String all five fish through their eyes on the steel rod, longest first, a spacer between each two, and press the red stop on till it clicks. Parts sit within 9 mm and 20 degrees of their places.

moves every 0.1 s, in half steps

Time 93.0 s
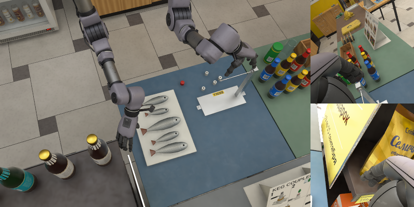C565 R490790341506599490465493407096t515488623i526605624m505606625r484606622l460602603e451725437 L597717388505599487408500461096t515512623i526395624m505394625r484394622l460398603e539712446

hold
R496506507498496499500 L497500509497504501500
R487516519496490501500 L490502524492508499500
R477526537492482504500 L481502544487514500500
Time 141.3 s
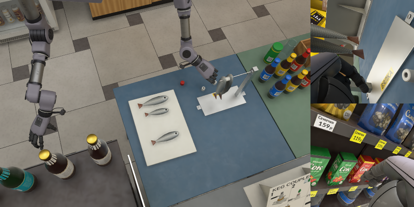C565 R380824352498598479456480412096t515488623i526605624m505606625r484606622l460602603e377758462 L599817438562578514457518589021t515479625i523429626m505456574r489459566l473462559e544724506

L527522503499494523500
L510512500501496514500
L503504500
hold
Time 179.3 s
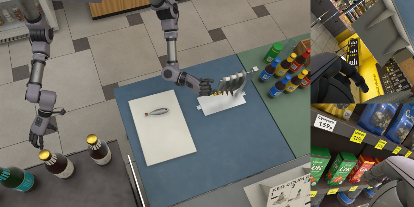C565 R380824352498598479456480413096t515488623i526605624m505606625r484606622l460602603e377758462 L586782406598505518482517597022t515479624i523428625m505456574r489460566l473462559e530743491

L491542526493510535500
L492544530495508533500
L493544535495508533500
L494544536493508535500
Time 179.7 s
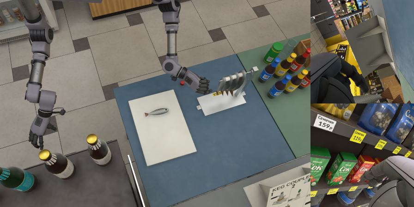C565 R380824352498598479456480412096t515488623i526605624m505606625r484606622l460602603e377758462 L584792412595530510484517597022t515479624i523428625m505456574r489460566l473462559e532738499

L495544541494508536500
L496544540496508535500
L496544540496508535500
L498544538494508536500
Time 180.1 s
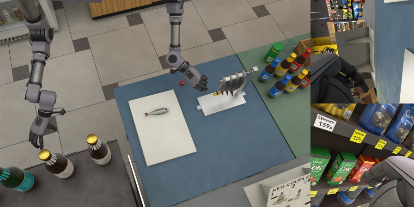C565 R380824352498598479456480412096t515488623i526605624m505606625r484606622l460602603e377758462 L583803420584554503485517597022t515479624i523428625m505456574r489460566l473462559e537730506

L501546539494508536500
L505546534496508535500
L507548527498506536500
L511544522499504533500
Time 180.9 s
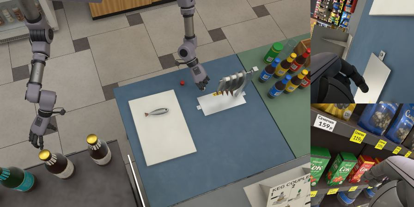C565 R380824352498598479456480413096t515488623i526605624m505606625r484606622l460602603e377758462 L584821429555584496486514598022t515479624i523428625m505456574r489460566l473462559e546721505

hold
hold
L507524500t500498500i500502500
L513548498501498502500t500496500i499504500
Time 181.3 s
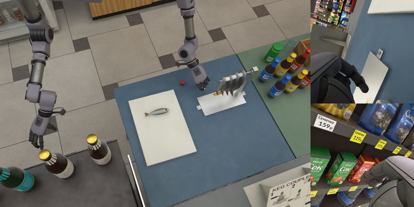C565 R380825352498598479456480413096t515488623i526605624m505606625r484606622l460602603e377758462 L585824429555584496486514598020t515478624i523429625m505456574r489460566l473462559e545723504

L512552499
L510538500t500496500i500504500
L506520501i500504500
Lt500497500i500504500
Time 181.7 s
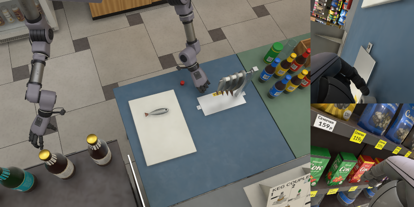C565 R380824352498598479456480413096t515488623i526605624m505606625r484606622l460602603e377758462 L587831429554584496485514598013t515474624i522434625m505456574r489460566l473462559e542729500

Lt500497500i500504500
Lt500497500i500504500
Lt500497500i500504500
Lt500497500i500504500
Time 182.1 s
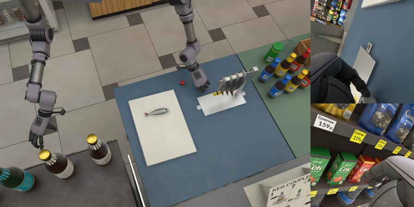C565 R380824352498598479456480413096t515488623i526605624m505606625r484606622l460602603e377758462 L587831429554584497485514598008t515471624i522439625m505456574r489460566l473462559e542729500

Lt500497500i500504500
Lt500499500i500502500
L500498500499500498500t501495499i500505498m500500499r500500499l500500499
L499488498499502491500t501490497i499509496m500500497r500500497l500500497
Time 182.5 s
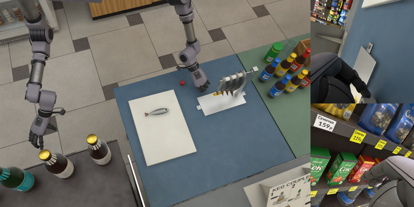C565 R380824352498598479456480413096t515488623i526605624m505606625r484606622l460602603e377758462 L587830429555583496486514598007t515470624i522441625m505456573r489460565l473462559e542729500

L498476497497502482500t501489497i499510496
L494464492495502472500t501488497i499510497m500500497r500500497
L492458489496500464500t502489497m500500497r500500497l500500498
L490454483499498461500t503489497m500500497l500500498
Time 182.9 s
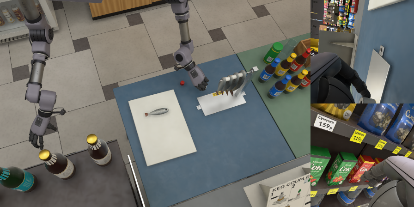C565 R380825352498598479456480413096t515488623i526605624m505606625r484606622l460602603e377758462 L586822427572569494490519598005t513469624i521441625m505456569r489460561l473462555e539730503

L489454478499496461500i499510496m500500497r500500497l500500498
L490454475499494461500t504490497m500500497r500499497l500499498
L487456475502492462500
L486454471502490462500m500500497r500499498l500499498
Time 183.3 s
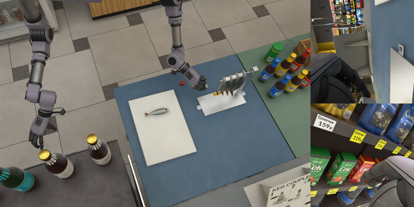C565 R380825352498598479456480413096t515488623i526605624m505606625r484606622l460602603e377758462 L584811422589546499491521597005t514469624i521441625m505456566r488459558l473461553e533735504

L485452469502490462500
L485452469503490463500m500499498r500499498l500499498
L488452469505490462500
L487450468505490462500
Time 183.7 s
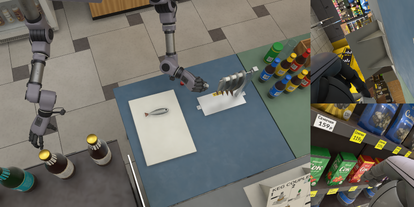C565 R380825352498598479456480413096t515488623i526605624m505606625r484606622l460602603e377758462 L582799415598520507489521597006t515469624i521441625m505455564r488458556l472460551e527742499

L487448468505490462500
L489446468505490462500
L492446469505488462500
L494446467506488464500
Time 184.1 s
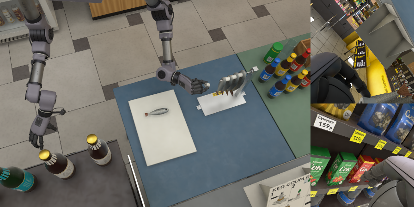C565 R380824352498598479456480413096t515488623i526605624m505606625r484606622l460602603e377758462 L580786409598491515487520597006t515469624i521441625m505455564r488458556l472460551e523747492

L497446468506490464500
L501448470507490465500
L505450472509488464500
L508456477509488464500
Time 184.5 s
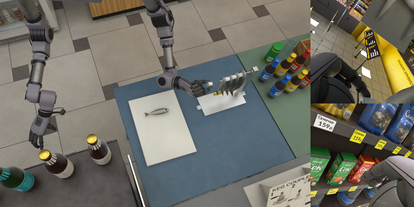C565 R380824352498598479456480413096t515488623i526605624m505606625r484606622l460602603e377758462 L579774402591465522484518597006t515469624i521441625m505455564r488458556l472460551e523749483

L513464481510490466500
L515478489509490471500
L515490497506492478500
L507498500503496488500
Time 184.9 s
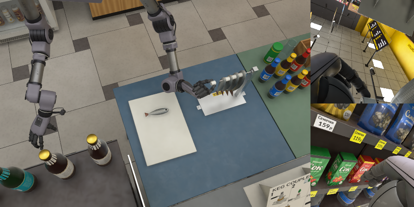C565 R380824352498598479456480413096t515488623i526605624m505606625r484606622l460602603e377758462 L582769401581446525481516597006t515469624i521441625m505455564r488458556l472460551e525749475

L503500500
hold
hold
L511500505
L520500508500502500500
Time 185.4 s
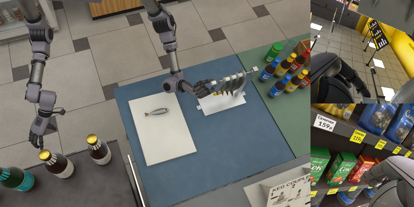C565 R380824352498598479456480413096t515488623i526605624m505606625r484606622l460602603e377758462 L583769401580446525481516597006t515469624i521441625m505455564r488458556l472460551e526749475

L521500509
L519502509
L516502506
L519500506
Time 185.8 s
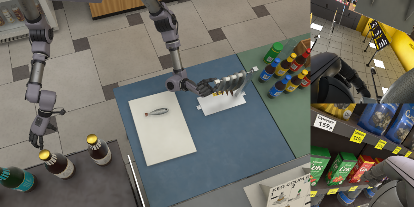C565 R380824352498598479456480413096t515488623i526605624m505606625r484606622l460602603e377758462 L587769403580446524482516597006t515469624i521441625m505455564r488458556l472460551e528748475

L526498509
L530500511
L533502511
L531500509t502492498i499507498m500500499r500499500
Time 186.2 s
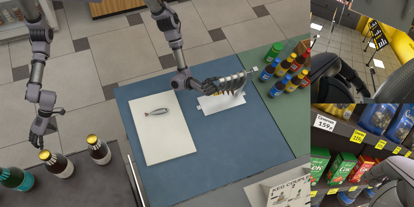C565 R380824352498598479456480413096t515488623i526605624m505606625r484606622l460602603e377758462 L593769405580446524482516597006t515469624i522441625m505455564r488458556l472460551e530746475

L523500508t501497499i500503499r500499500
L511500505t500501500i500499500m500500501r500501500
Lm500500501r500501500
Lt500501500i500499500
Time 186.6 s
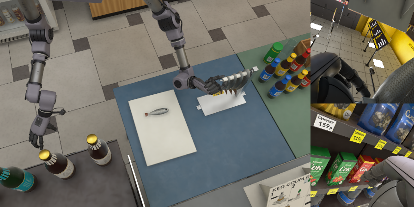C565 R380824352498598479456480413096t515488623i526605624m505606625r484606622l460602603e377758462 L596769406581446524482516597008t514471624i522439625m505455564r488458556l472460551e532745475

Lt500501500
Lt500503500i500497500
Lt501507500i501492500m500501503r500501503l500501502
Lt501509500i501490500m500501506r500501505l500501504
Lt501506500i501492500m500501507r500500507l500501504
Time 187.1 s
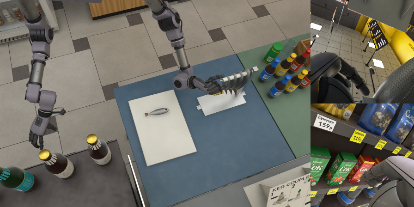C565 R380824352498598479456480413096t515488623i526605624m505606625r484606622l460602603e377758462 L596769406581446524482516597017t515477624i522432625m505456567r488459558l473461553e532745475

Lm500500506r500501506l500501505
L499500498i500498500m500500504r500501505l500501504
L487506495497500507500m500500503l500501504
L469512491494498516500
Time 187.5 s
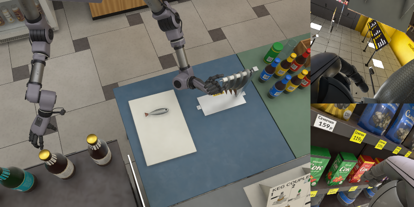C565 R380825352498598479456480413096t515488623i526605624m505606625r484606622l460602603e377758462 L595770405582448525481516597022t515480624i523428625m505457573r489460565l473462558e531745475

L450522485491498526500r500500501
L440530482489500533500
L436534479488500535500
L436536482490500534500
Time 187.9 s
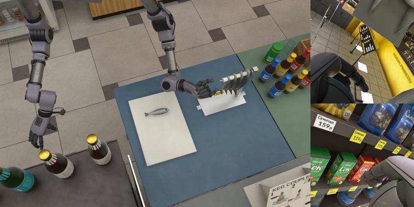C565 R380824352498598479456480413096t515488623i526605624m505606625r484606622l460602603e377758462 L583776402591470529476519595022t515480624i523428625m505457574r489460566l473462559e523750477

L437536484488502535500
L436536487488504535500
L435536488490504534500
L435538488490502534500
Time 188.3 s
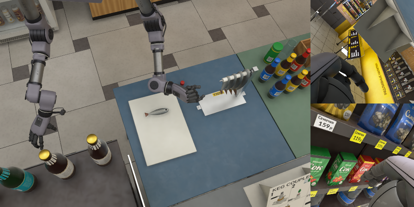C565 R380825352498598479456480413096t515488623i526605624m505606625r484606622l460602603e377758462 L569786398596497528473520594022t515480624i523428625m505457574r489460566l473462559e513754479

L436536489490502534500
L437534491490504537500
L438534493490504537500
L439532494490502534500
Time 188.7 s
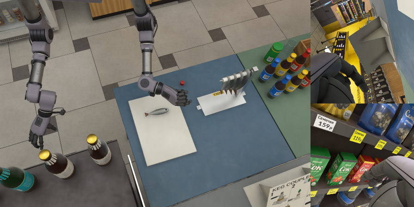C565 R380825352498598479456480413096t515488623i526605624m505606625r484606622l460602603e377758462 L555795396593525525469519593022t515480624i523428625m505457574r489460566l473462559e502756482

L438532493490502534500
L441534493490504537500
L445534495488504535500
L446532497488502535500
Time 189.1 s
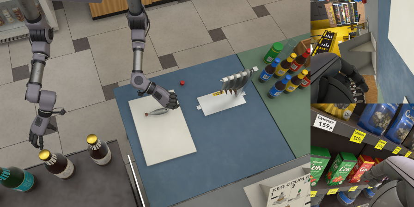C565 R380824352498598479456480413096t515488623i526605624m505606625r484606622l460602603e377758462 L542803395583551520466518592022t515480624i523428625m505457574r489460566l473462559e493757484

L449534497491502536500
L453536497491502536500
L460538496488502535500
L469538498488502535500
